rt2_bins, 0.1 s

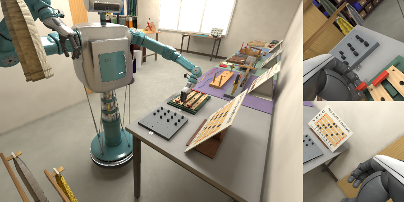R 356 -330 432, 0 0 -100, 95 30 0, 33, tips 15 23 124, 24 71 125, 6 70 125. L 536 321 49, -1 0 -100, -13 99 0, 5, tips 15 -36 124, 24 -57 125, 7 -57 126. Base. Camera 1042 -542 595, -60 62 -50, 70 71 4

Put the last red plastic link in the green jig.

0 128 128 128 128 128 128 168 128 128 128 128 128 128 128 128 128 128 128 126 128 128 128 255 128 128 128 128 128 128 128 128 128 128 128 128
